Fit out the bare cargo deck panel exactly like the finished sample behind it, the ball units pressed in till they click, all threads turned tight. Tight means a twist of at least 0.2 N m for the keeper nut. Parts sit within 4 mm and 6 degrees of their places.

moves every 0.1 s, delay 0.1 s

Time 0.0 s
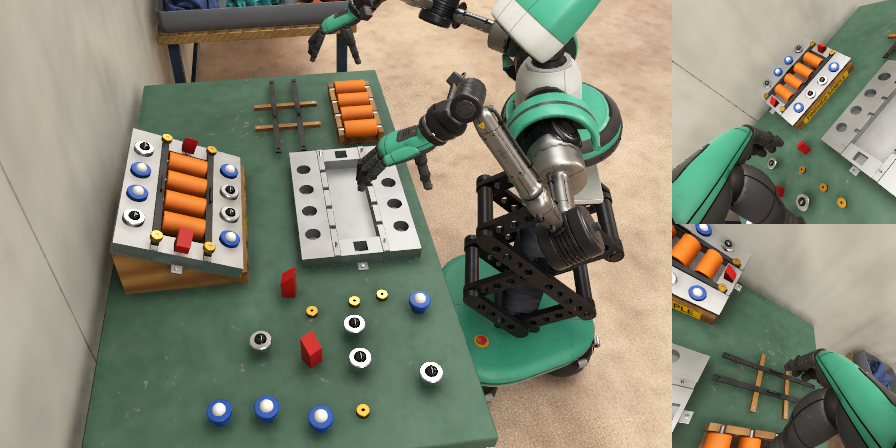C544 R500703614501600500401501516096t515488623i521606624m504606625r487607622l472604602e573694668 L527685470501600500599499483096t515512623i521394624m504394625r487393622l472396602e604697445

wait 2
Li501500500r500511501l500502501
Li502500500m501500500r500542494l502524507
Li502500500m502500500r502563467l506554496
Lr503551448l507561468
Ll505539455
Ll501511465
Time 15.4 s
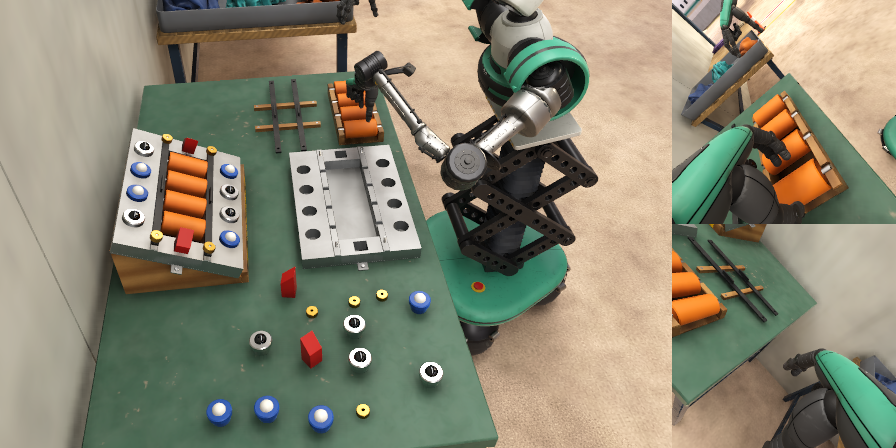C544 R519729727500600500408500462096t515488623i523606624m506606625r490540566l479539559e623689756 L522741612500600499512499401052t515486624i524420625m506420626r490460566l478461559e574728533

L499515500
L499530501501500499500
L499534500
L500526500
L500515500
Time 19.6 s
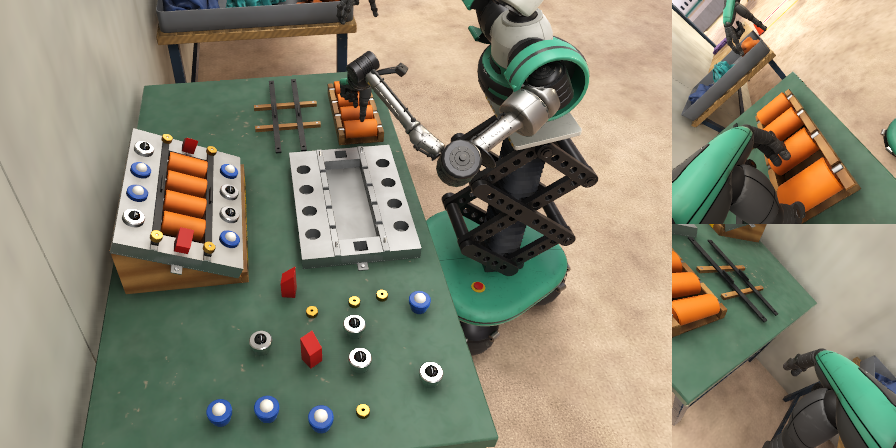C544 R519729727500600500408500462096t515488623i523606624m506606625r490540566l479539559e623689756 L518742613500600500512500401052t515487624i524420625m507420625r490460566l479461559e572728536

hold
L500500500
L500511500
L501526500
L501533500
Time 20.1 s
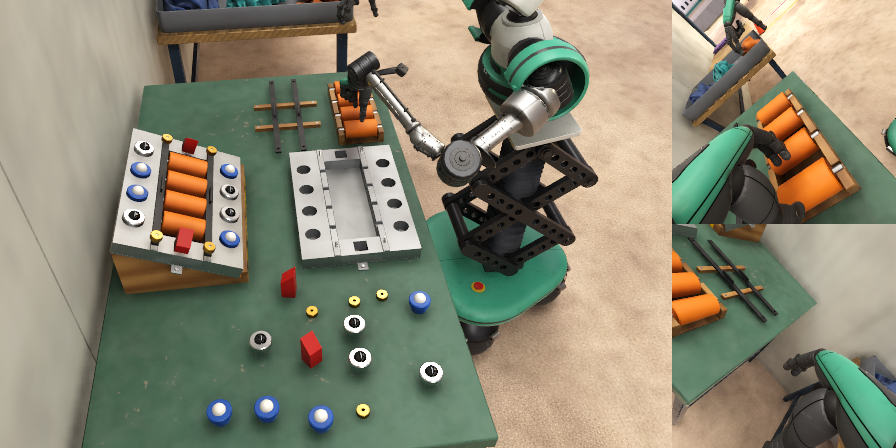C544 R519729727500600500408500462096t515488623i523606624m506606625r490540566l479539559e623689756 L518743614500600500512500401052t515487624i524420625m507420625r490460566l479461559e572728536

L500529499
L500518500
L500508500
hold
Lm500498500
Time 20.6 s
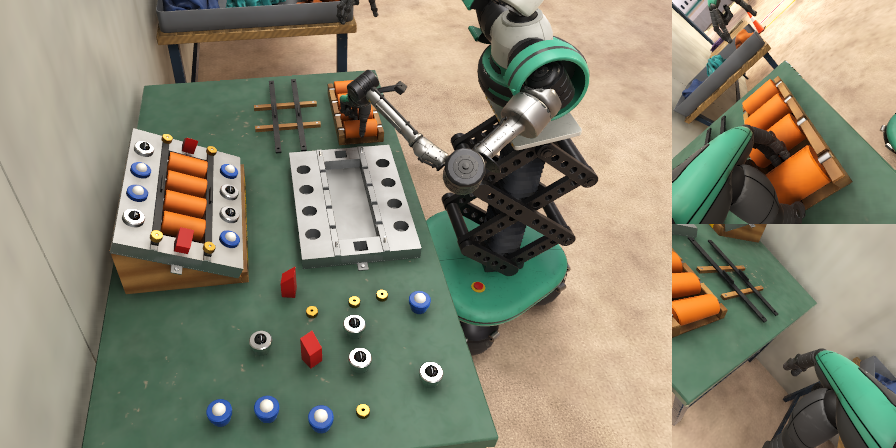C544 R519729727500600500408500462096t515488623i523606624m506606625r490540566l479539559e623689756 L518755613500600500512500401051t515487624i524420625m506422625r490460566l479461559e576733536

Lt500497500i500501500m500499500
Lt500494500i500505500
Lm500499500
Lt500495500i500505500
Lt500494499i500503500m500503500
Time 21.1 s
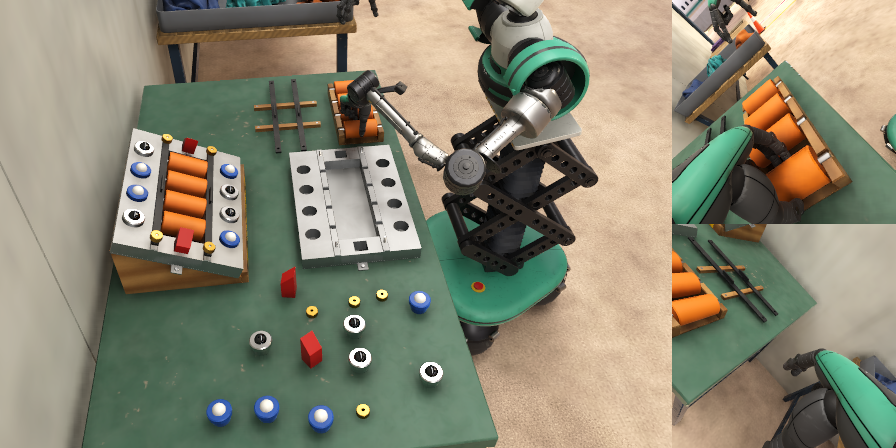C544 R519729727500600500408500462096t515488623i523606624m506606625r490540566l479539559e623689756 L518755613500600501512501401046t515483624i524423625m506422625r490460566l479461559e576733535

Lt501483497i499508499m500508499r500500497l500499498
Lt502473493i499513497m499513497l501500497
L500492500t502472492i499514497r500500497l501500497
L500480499t502471492i499515497m499514496r500500497l501500497
L498467490r500500497
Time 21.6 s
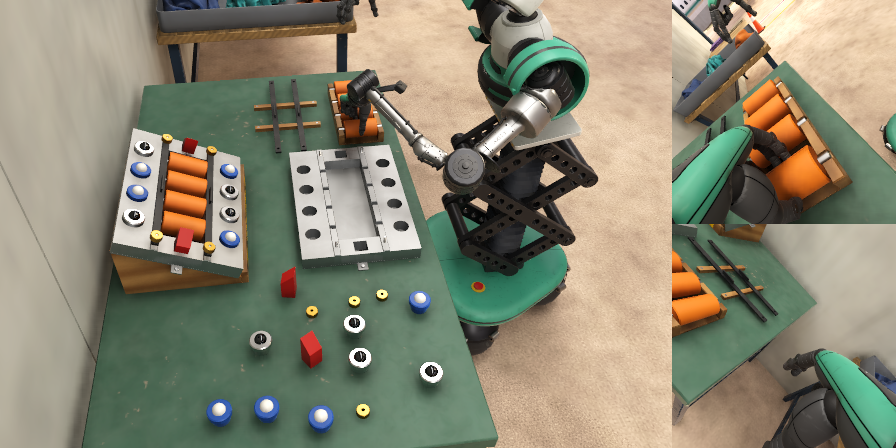C544 R519729727500600500408500462096t515488623i523606624m506606625r490540566l479539559e623689756 L518753613500600500512500401042t515481624i524424625m506424625r490460563l479461556e575733536

L495461478r500500497l500500498
L491467462r500500497l500500498
L487480449e507485482
L485492441t503472492r500499497l500499498e511488480
L484497440e511490482
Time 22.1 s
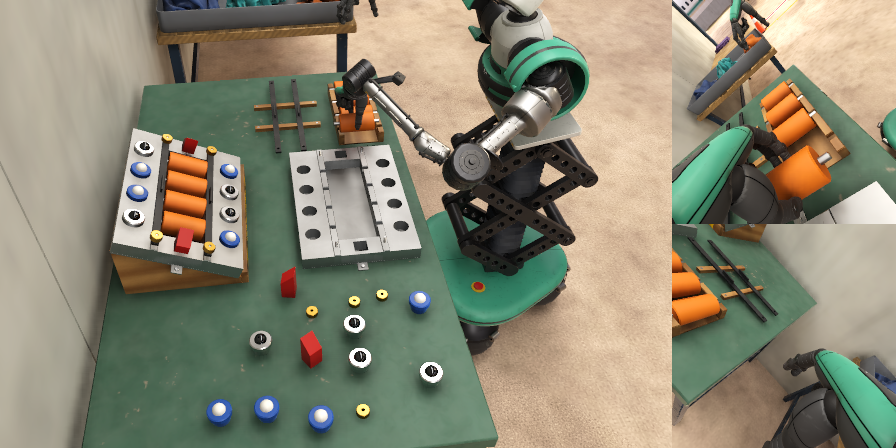C544 R519729727500600500408500462096t515488623i523606624m506606625r490540566l479539559e623689756 L514740597500600500512500401042t515481624i524424625m506424625r491460559l479461553e575726531

L485501442
L486504444r499499499l500499499
L488508454
L492513468
L496512484r500498499l500499499
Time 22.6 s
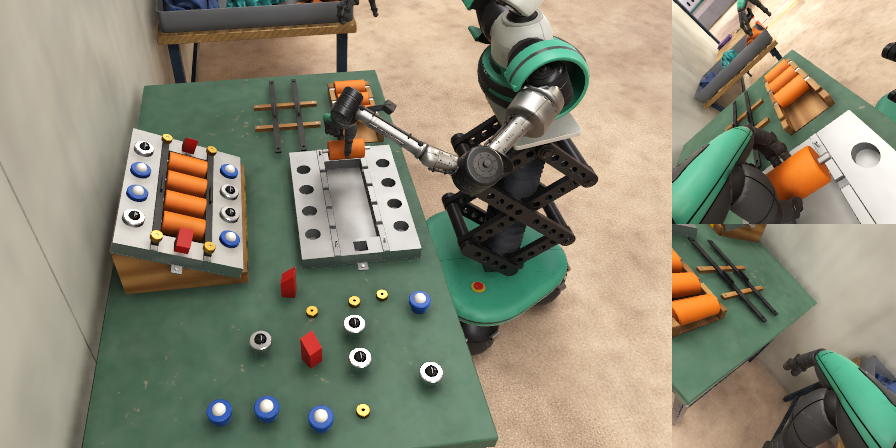C544 R519729727500600500408500462096t515488623i523606624m506606625r490540566l479539559e623689756 L506742570500600501512501401042t515481624i524424625m506424625r490458557l478459551e580723524

hold
L500500500
hold
hold
L500502500
L500507499500500501500
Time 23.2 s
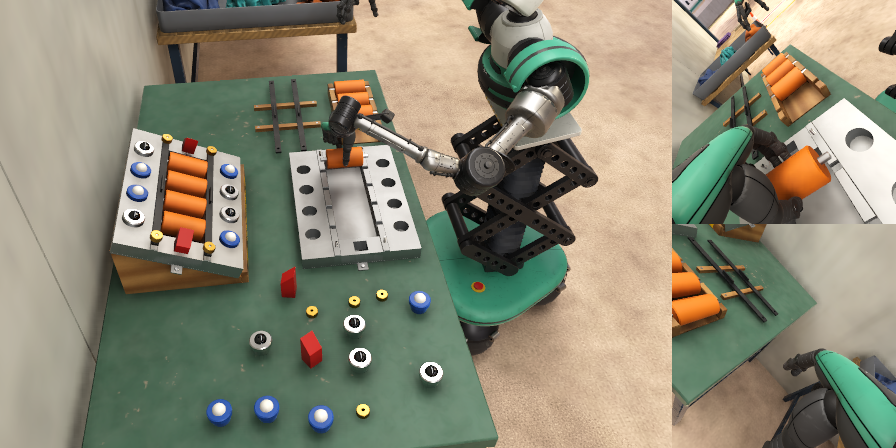C544 R519729727500600500408500462096t515488623i523606624m506606625r490540566l479539559e623689756 L506745567500600500512500401042t515481624i524424625m506424625r490457556l478458550e581723524

L501512499
L501513499
L500513500
L500511500
L500509500
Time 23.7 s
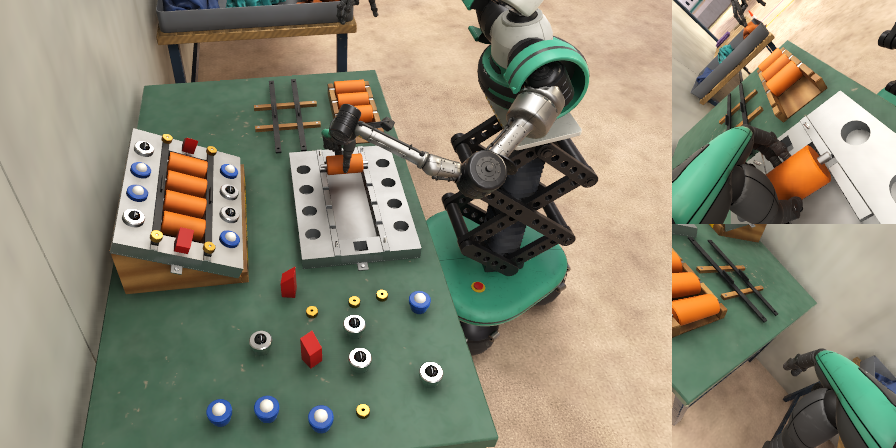C544 R519729727500600500408500462096t515488623i523606624m506606625r490540566l479539559e623689756 L506750567499600500512500401042t515481624i524424625m506424625r490457556l478458550e582725523

L501507500
L501505500
L500503500
L500502500
hold
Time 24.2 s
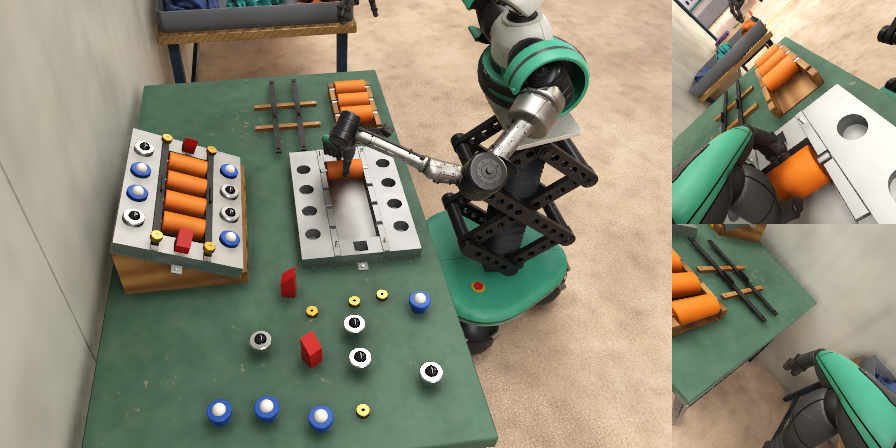C544 R519729727500600500408500462096t515488623i523606624m506606625r490540566l479539559e623689756 L506754567499600500512500401042t515481624i524424625m506424625r490457556l478458550e583727523

hold
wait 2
Lt503475494i498514498m500513497
L500500500t501488498i499506499m500506499
Lt499500500i501500500m500499500
L501497500t500501500i501499500
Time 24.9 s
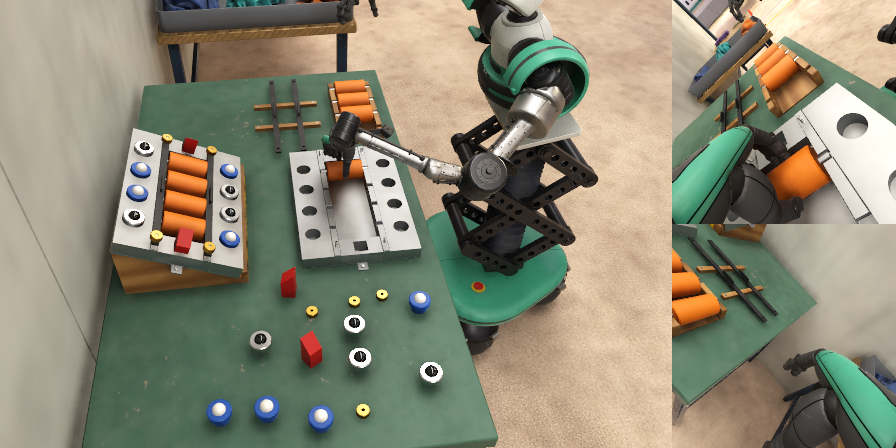C544 R519729727500600500408500462096t515488623i523606624m506606625r490540566l479539559e623689756 L506755567499600500512500401043t515481624i523424625m506424625r490457556l478458550e583727523

L501484502t500501500i500498500m500498500
L502473507t500501500i500498500m500498500
L504470527t500505500i500496500m500496500r500501501l500501501
L507476549i500498500m500498500r500501502l501503503e488495509
L510484564t500503500r500502506l500501504
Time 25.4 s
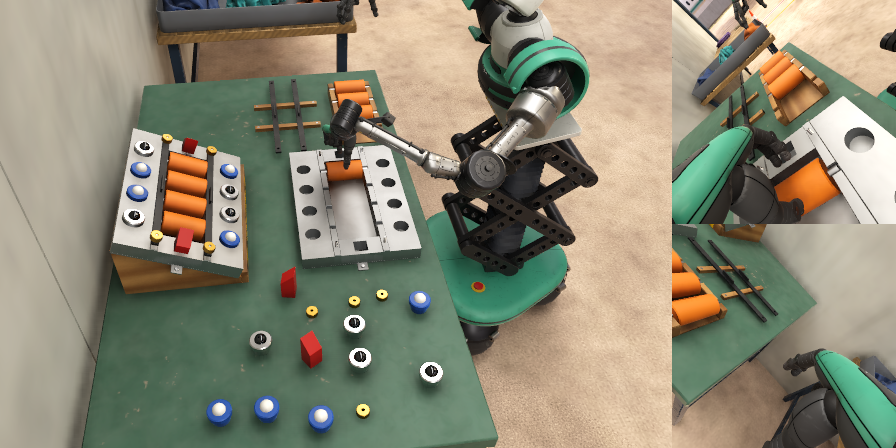C544 R519729727500600500408500462096t515488623i523606624m506606625r490540566l479539559e623689756 L506746571499600500512500401049t515484624i524420625m506420625r490457556l478458551e581725524

L511491569r500501504l500501503
L511497571500500499500r500503504l500501506
L511499572r500501505
L511500571l501500504
L511499568r500499503
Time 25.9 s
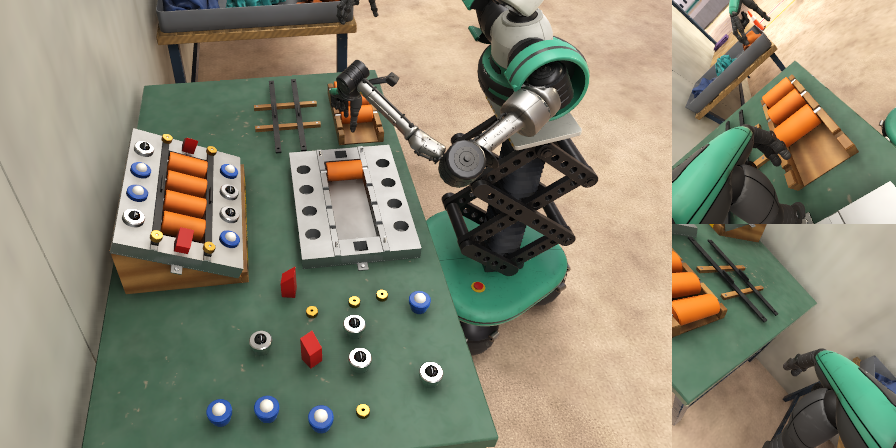C544 R519729727500600500408500462096t515488623i523606624m506606625r490540566l479539559e623689756 L512742605500600499511499401053t515487624i524419625m506419625r490461563l478461558e572726535

L510499557
L507499543
L503500523
L501500508
hold
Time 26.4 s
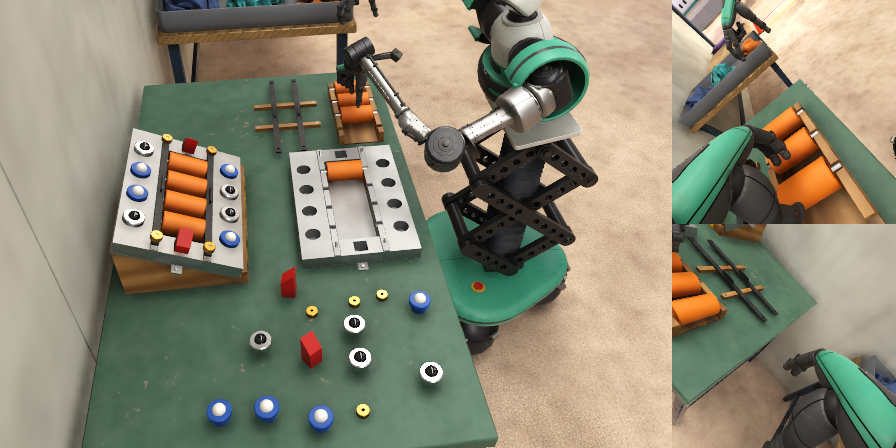C544 R519729727500600500408500462096t515488623i523606624m506606625r490540566l479539559e623689756 L516742631500600499511499401053t515487624i524419625m506419625r490460566l479461559e565726549

hold
hold
hold
L500515499500500499500
L500530499
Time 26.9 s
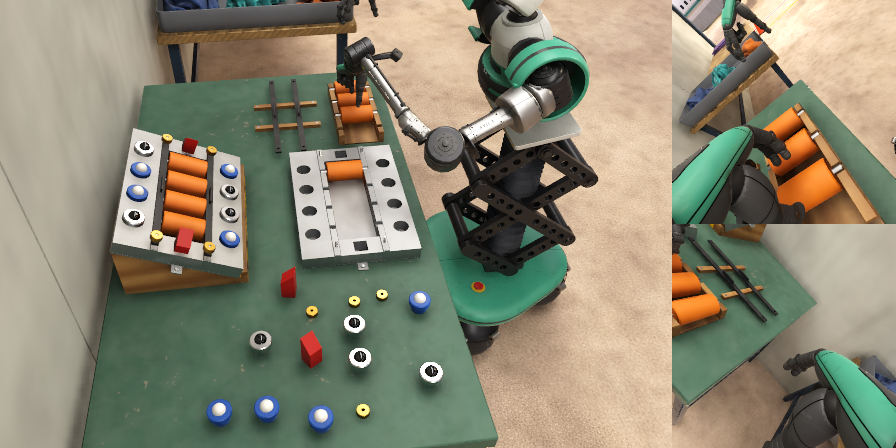C544 R519729727500600500408500462096t515488623i523606624m506606625r490540566l479539559e623689756 L516742631500600500512500401053t515487624i524419625m506419625r490460566l479461559e565727549

L500535499e508513495
L499526500
L500515500
hold
hold
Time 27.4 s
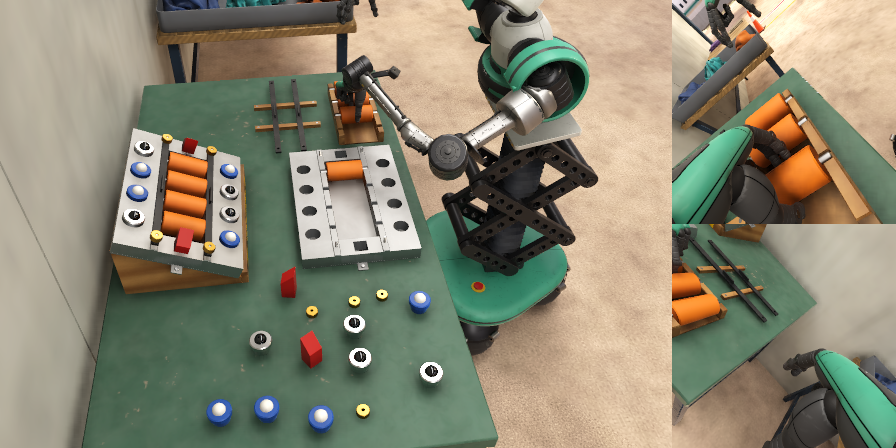C544 R519729727500600500408500462096t515488623i523606624m506606625r490540566l479539559e623689756 L516755631501600500512500401052t515487624i524419625m506421625r490460566l479461559e568732547

hold
Lt500497500i500503500m500502500
Lt500495500i500505500m500504500
Lt500495500i500505500m500504500
Lt500495500i500505500m500499500
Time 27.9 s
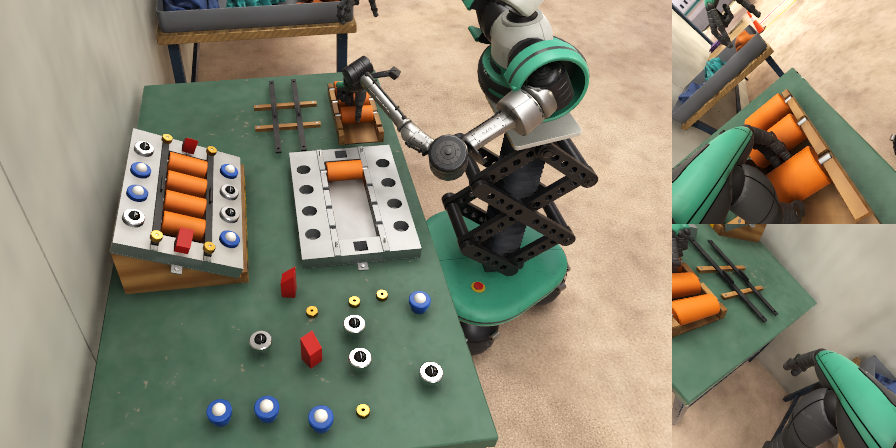C544 R519729727500600500408500462096t515488623i523606624m506606625r490540566l479539559e623689756 L516755631501600500512500401046t515484624i524423625m506424625r490460566l479461559e568732547

Li499502500m500502500
Lt501484497i499507499m500507498r500500498l500500498
Lt502474494i498512498m500513497r500500497
Lt502472493i499514497m500514496l501500497
L500498500t502471493i499516497m500516496r500500497
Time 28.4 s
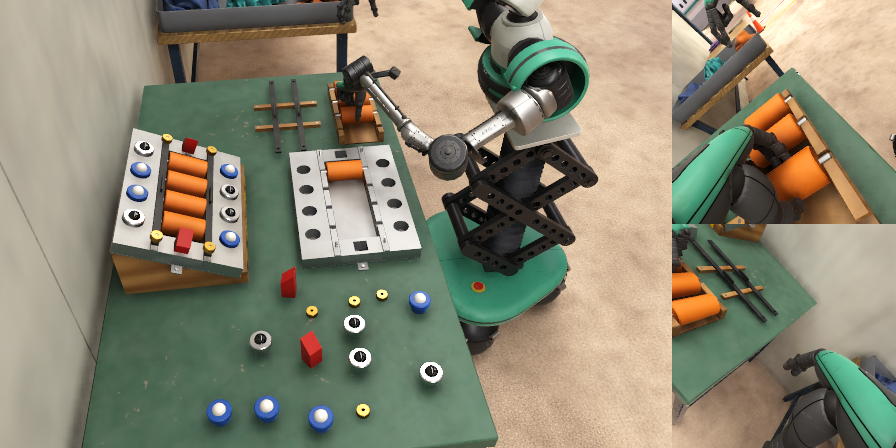C544 R519729727500600500408500462096t515488623i523606624m506606625r490540566l479539559e623689756 L516755631501600500512500401043t515482624i524424625m506425625r490460563l479461558e568732547

L500487499r500500497l501499498
L500473496t502471492l500500498
L498460482r500500497l500500498
L497457465t502472492i498514497m499514495l500500498
L496465448t502474493i498513497m499514496r500499497l500499498
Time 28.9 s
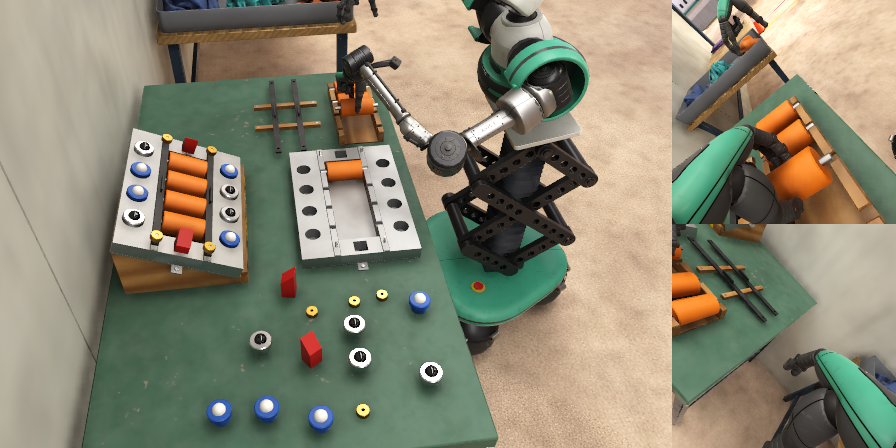C544 R519729727500600500408500462096t515488623i523606624m506606625r490540566l479539559e623689756 L515744626501600500512500401042t515482625i524425626m507425625r490460560l479460554e566728546

L495478438t502475494m499513496l500499498
L494489433l500499498
L493494432r499499499
L494497432r499499499l500499499e520493471
L494499431e520492474
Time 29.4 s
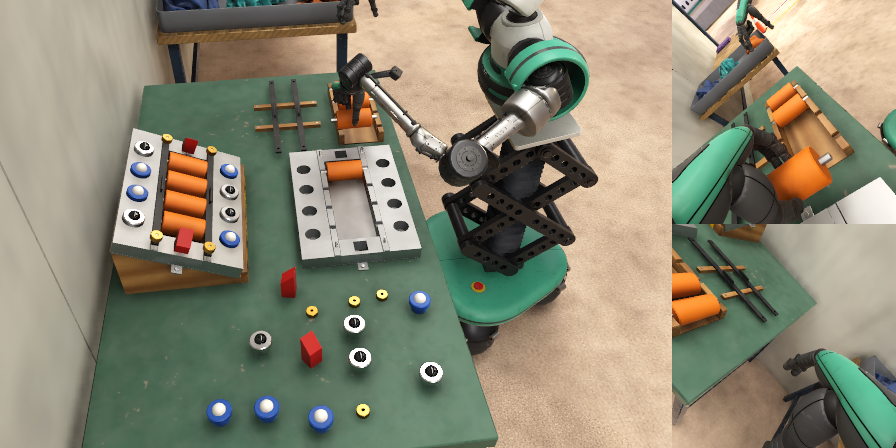C544 R519729727500600500408500462096t515488623i523606624m506606625r490540566l479539559e623689756 L512735595501600500512500401042t515482624i524425625m506425625r490458557l478459552e573724532

L494501431e518493478
L494503432i499512498r500499499e516494482
L494508434e513494485
L494511439
L495517454
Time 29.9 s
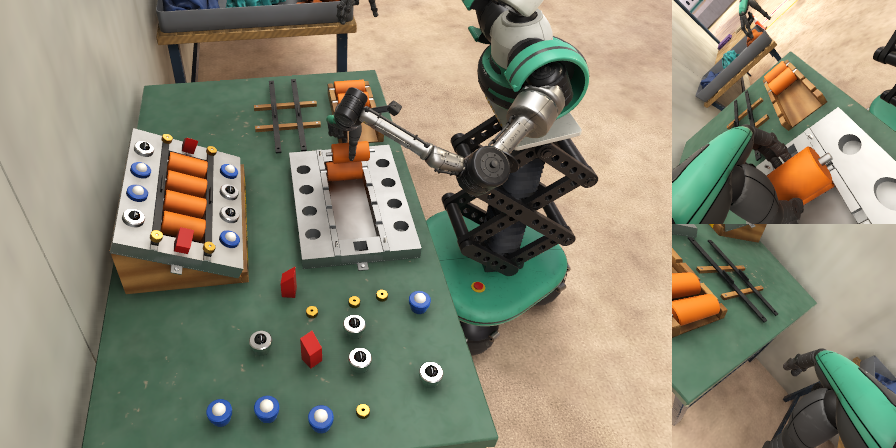C544 R519729727500600500408500462096t515488623i523606624m506606625r490540566l479539559e623689756 L509738560501600500512500401042t515482624i524425626m506425625r490457556l478458551e582721521

L498520471
L499514487
L500505496
Lt502476494
hold
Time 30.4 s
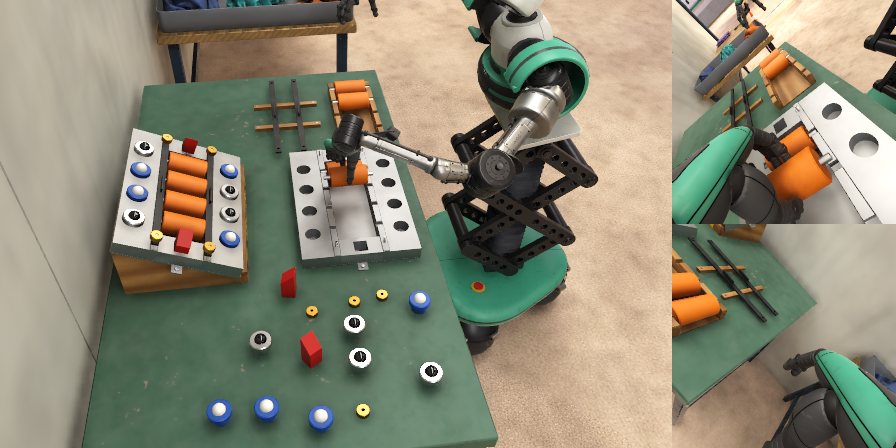C544 R519729727500600500408500462096t515488623i523606624m506606625r490540566l479539559e623689756 L508744549501600500512500401042t515482624i524425626m506425625r490457556l478458551e585721519

hold
L500499500
L500502500500500501500
L500507501
L500511501500500501500t502475494
L500513501
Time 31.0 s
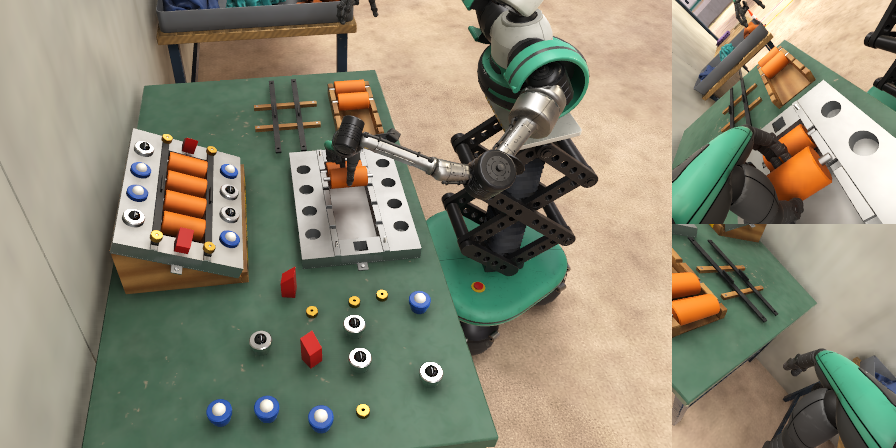C544 R519729727500600500408500462096t515488623i523606624m506606625r490540566l479539559e623689756 L508746549500600500512500401042t515482624i524425626m506425625r490457556l478458551e586722519

L500513500
L500511500
L500509500
L500508500
L500506500
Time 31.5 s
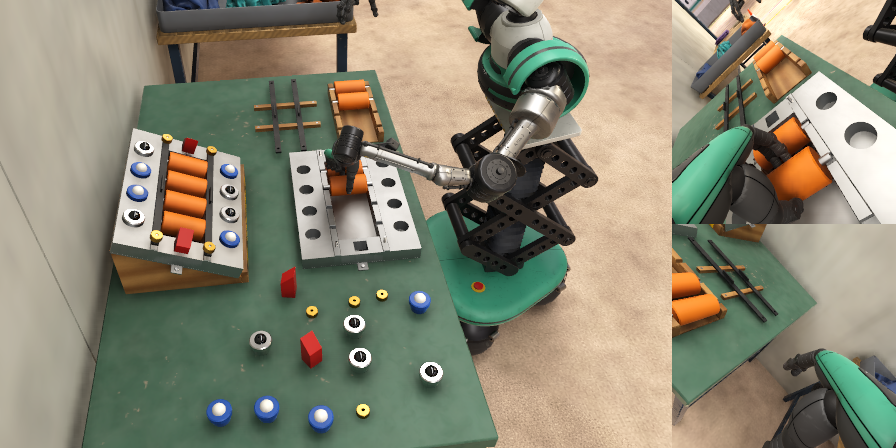C544 R519729727500600500408500462096t515488623i523606624m506606625r490540566l479539559e623689756 L508753550500600500512500401042t515482624i524425626m506425625r490457556l478458551e587724519

L500504500
hold
L501500500
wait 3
L500500500t501487498i499506499m500507498
Lt501500500i500501500m500501500
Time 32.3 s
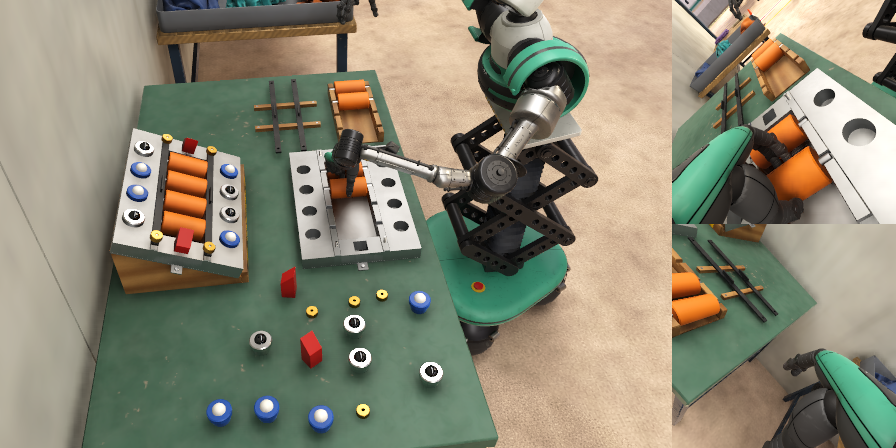C544 R519729727500600500408500462096t515488623i523606624m506606625r490540566l479539559e623689756 L508754550500600500512500401042t515482624i524425626m506425625r490457556l478458551e587725519

Lt500501500i500499500m500499500
L501496500t500501500i500498500m500498500
L501486501t500501500i500498500m500498500
L501476506t500502500i500497500m500497500
L501472524t500504500i500496500m500496500r500500503l501502502
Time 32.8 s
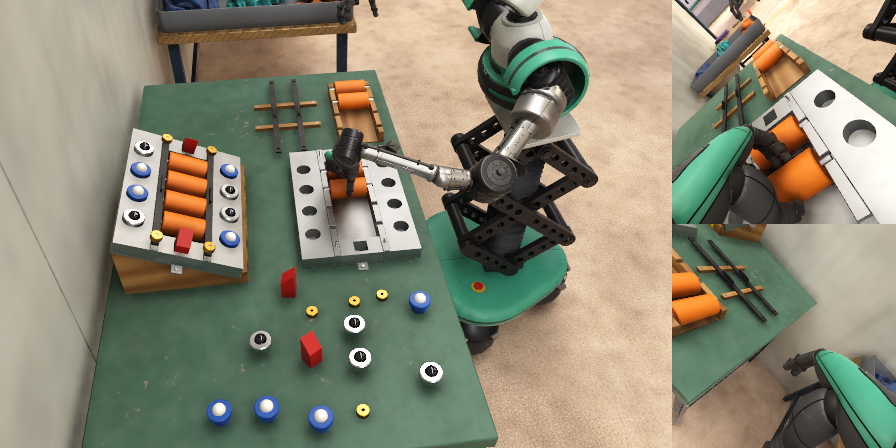C544 R519729727500600500408500462096t515488623i523606624m506606625r490540566l479539559e623689756 L508753550500600500512500401047t515485625i524423626m506423625r490457556l478458551e587724519

L503476543t500502500i500497500m500497500r500501504l501503503
L504484557i500499500r500502507l500502505e489500509
L504491563
L504495566r500500504
L504497567r500500502l501500502
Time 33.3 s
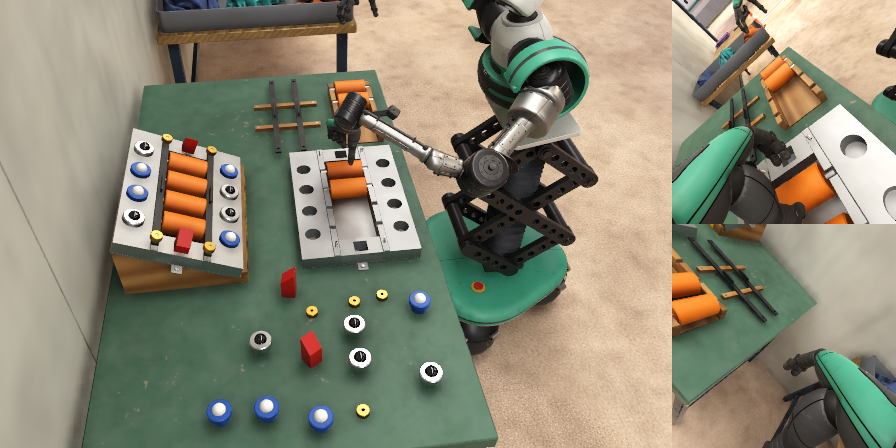C544 R519729727500600500408500462096t515488623i523606624m506606625r490540566l479539559e623689756 L509743571500600499512499401053t515487625i524420626m506419625r490459562l478461556e582723523

L504499566r500500502
L504499566l501500502
L504500566r500500502l500500502
L504500566e480500531
L504500566e480498533
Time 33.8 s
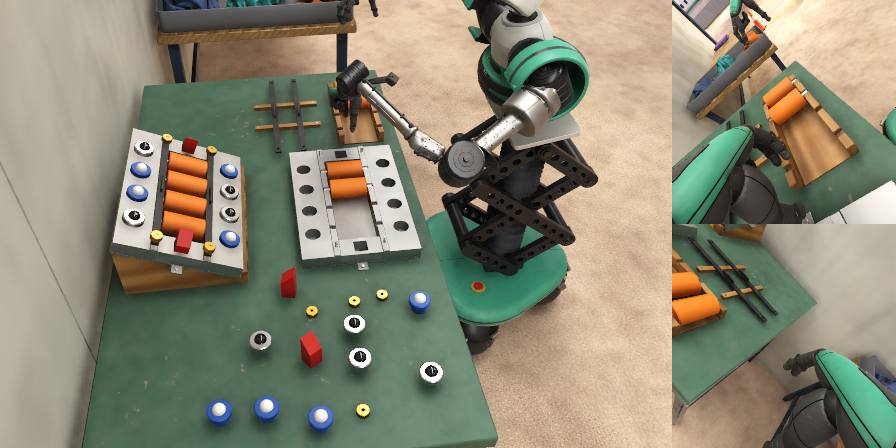C544 R519729727500600500408500462096t515488623i523606624m506606625r490540566l479539559e623689756 L511742605500600499512499401053t515487625i524420626m506419625r490459565l479461559e572726536

L504499566
L504500565
L504499562501500500500
L504499551
L503499538
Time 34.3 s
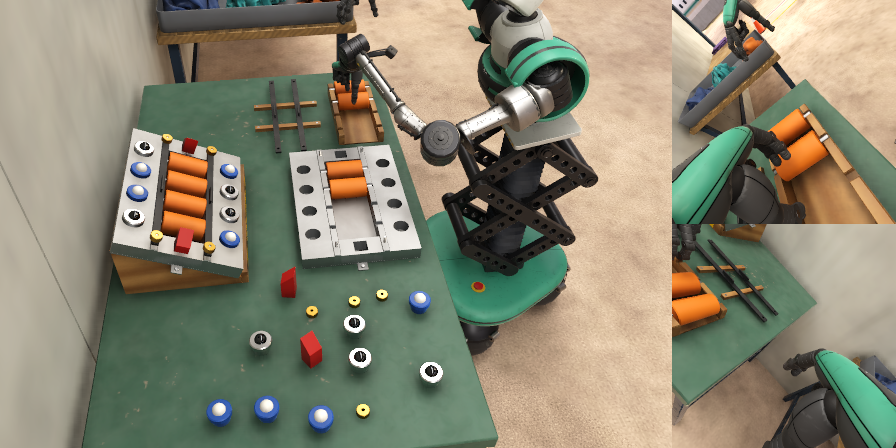C544 R519729727500600500408500462096t515488623i523606624m506606625r490540566l479539559e623689756 L513742638500600499511499401053t515487625i524420626m506419625r490459566l478461559e562725555

L501500520
hold
hold
L500499499
hold
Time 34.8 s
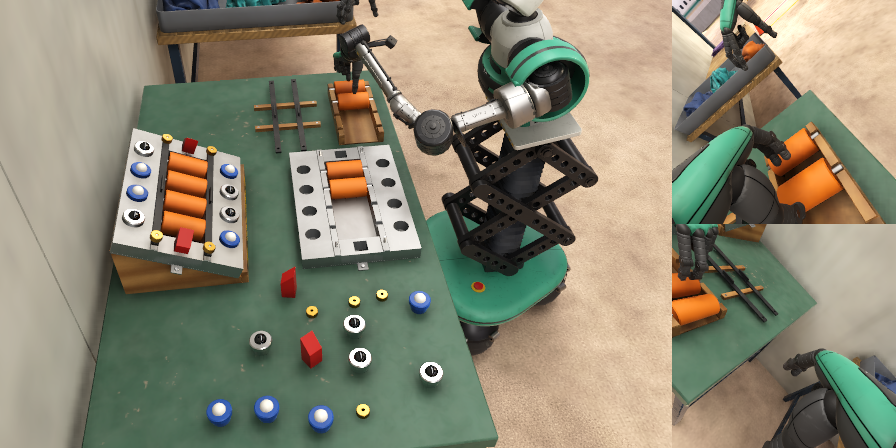C544 R519729727500600500408500462096t515488623i523606624m506606625r490540566l479539559e623689756 L514742648500600500511500401053t515487625i524420626m506419625r490459566l478461559e560724562

hold
L500515500
L500530500
L500535500
L500527500
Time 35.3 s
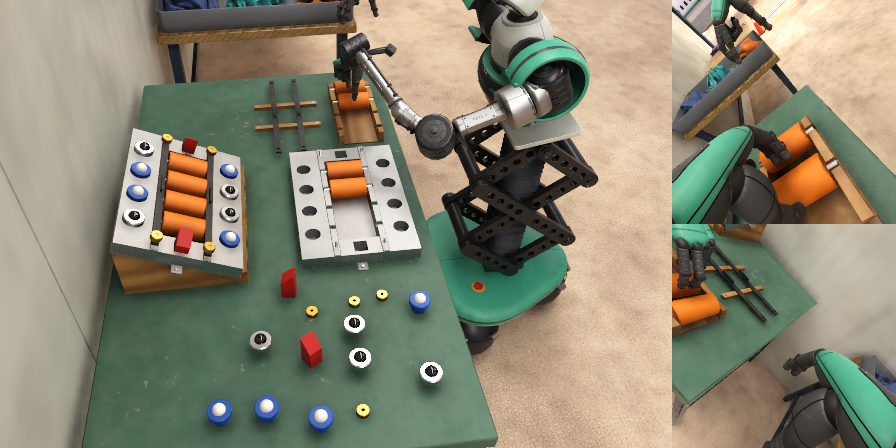C544 R519729727500600500408500462096t515488623i523606624m506606625r490540566l479539559e623689756 L514749648500600500511500401053t515487625i524420626m506419625r490459566l478461559e561727562

L500515500
L500506500
hold
hold
Lm500495501
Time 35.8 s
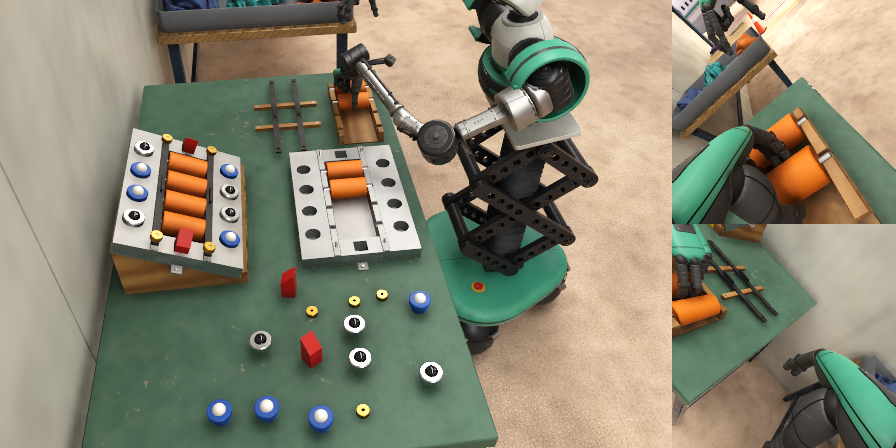C544 R519729727500600500408500462096t515488623i523606624m506606625r490540566l479539559e623689756 L513755648500600501511501401051t515487625i524420626m506423625r490459566l478461559e563730561

hold
Lt500497500i500503500m500498501
Lt500495500i500505500m500499500
Lt500495500i500505500
Lt500495500i500506500m500499500
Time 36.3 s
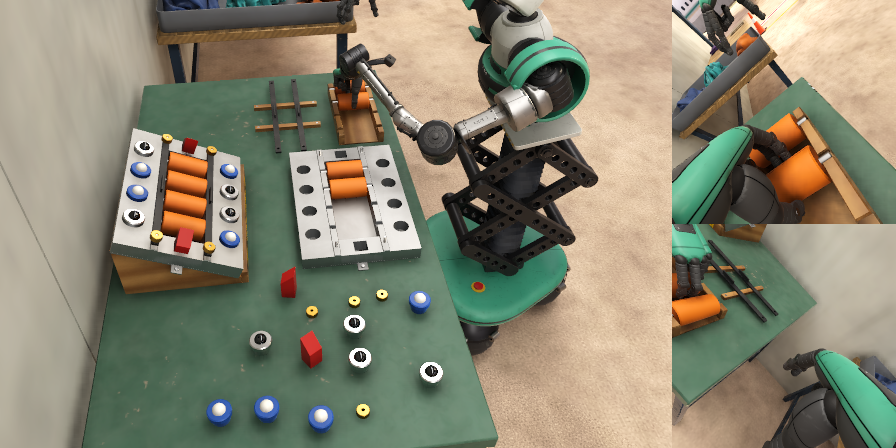C544 R519729727500600500408500462096t515488623i523606624m506606625r490540566l479539559e623689756 L513755648500600501511501401047t515485625i524423626m506424625r490459566l478461559e563731561

Lt500494499i499503499m500503499r500500499
Lt501483497i499508498m500508498r500500497l501500498
Lt502473493i499513497m500513496
Lt502471492i499513497r500500497l501500497
L501497501t502470492i499514497m499514496r500500497
L501485500r500500497l501500497
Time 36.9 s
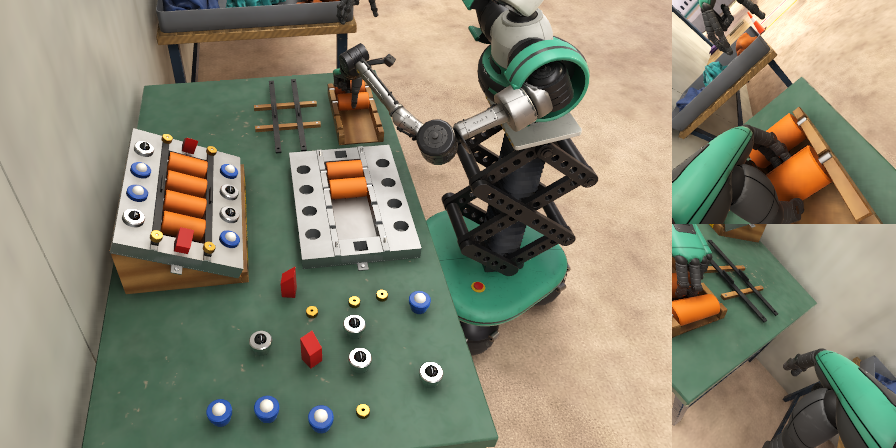C544 R519729727500600500408500462096t515488623i523606624m506606625r490540566l479539559e623689756 L513755648500600500511500401043t515482624i524425625m507425625r490459563l479461557e563730561

L500470496r500500497
L499459480m500515496r500500497l500500498e495481487
L500458461l500500498
L499466442r500499497l500499498
L498478433
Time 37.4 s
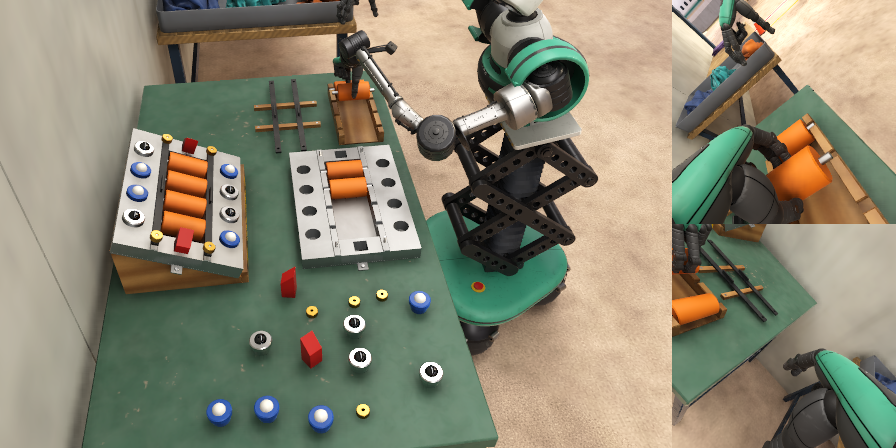C544 R519729727500600500408500462096t515488623i523606624m506606625r490540566l479539559e623689757 L513741641499600500511500401043t515482624i524425625m506425625r490460559l479461554e561724556

L498489428
L498495427r499499499l500499499
L498499427
L498500427
L498500427t503471492r500499499l500499499e524495466
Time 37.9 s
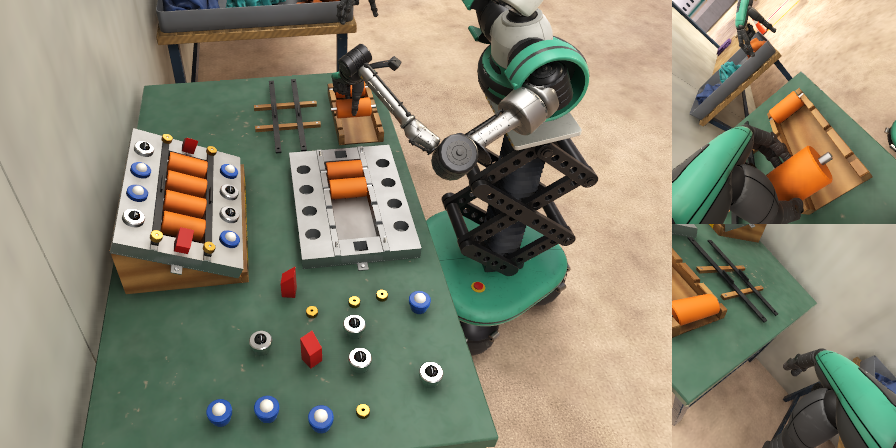C544 R519729727500600500408500462096t515488623i523606624m506606625r490540566l479539559e623689756 L512735606500600501512501401043t515482624i524425625m507425625r490458557l479459551e571724536

L498500427e523492469
L498499427
L498500427
L498501428
L498502429
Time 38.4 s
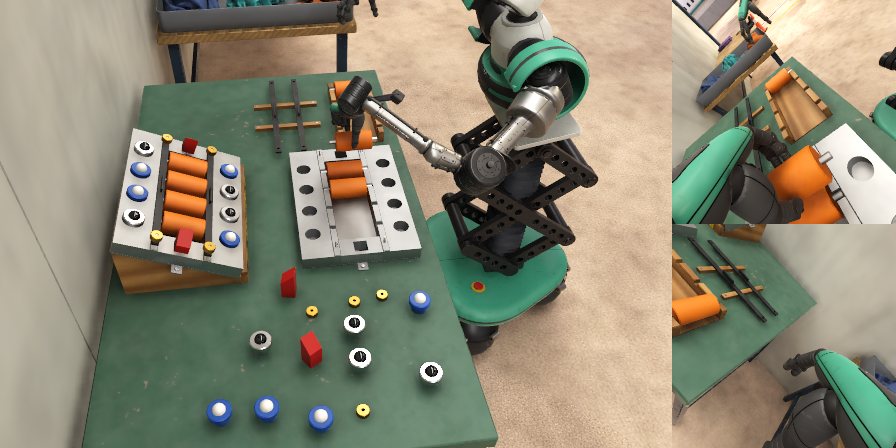C544 R519729727500600500408500462096t515488623i523606624m506606625r490540566l479539559e623689756 L511735569500600501512501401043t515482624i524425625m507425625r490457556l478458551e582721522

L498506430
L498511434
L499518450
L499521468
L500515485
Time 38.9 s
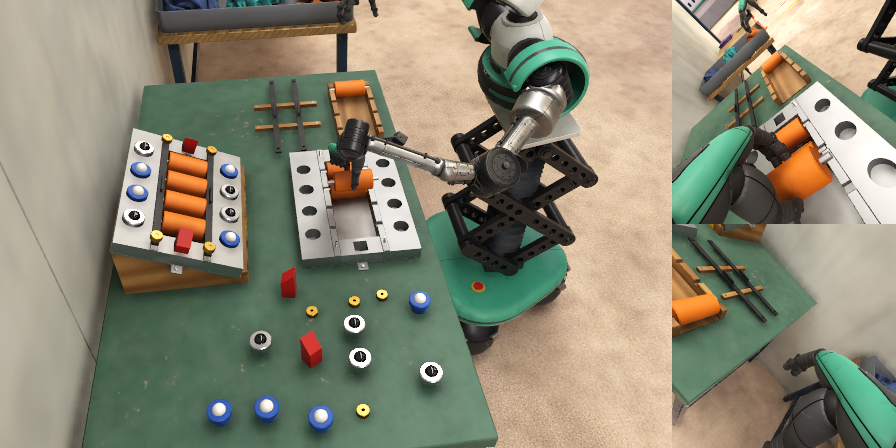C544 R519729727500600500408500462096t515488623i523606624m506606625r490540566l479539559e623689756 L510740536500600501512501401043t515482624i524425625m507425625r490457556l478458551e587718517

L500506495
hold
hold
hold
hold
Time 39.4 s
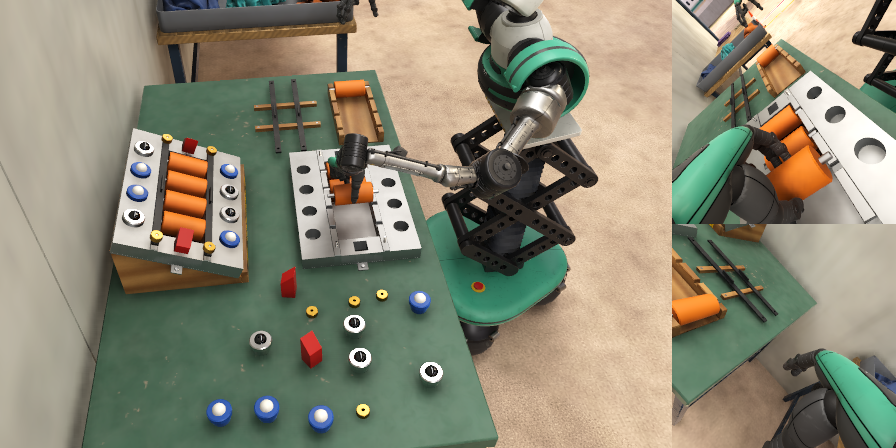C544 R519729727500600500408500462096t515488623i523606624m506606625r490540566l479539559e623689756 L510744532500600500512500401043t515482624i524425625m507425625r490457556l478458551e587719517

L499504500500500501500
L499510500500500502500
L500514500
L500513500
L500512500e504502499
L500511500e504501498
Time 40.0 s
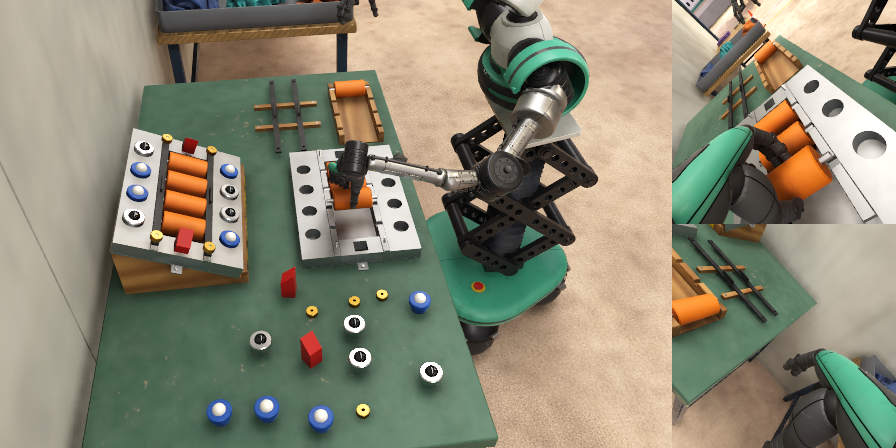C544 R519729727500600500408500462096t515488623i523606624m506606625r490540566l479539559e623689756 L510749532498600500511500401043t515482624i524425625m507425625r490457556l478458551e589721517

L500508500
L501507500
L500504500500500501500
L500503500
hold
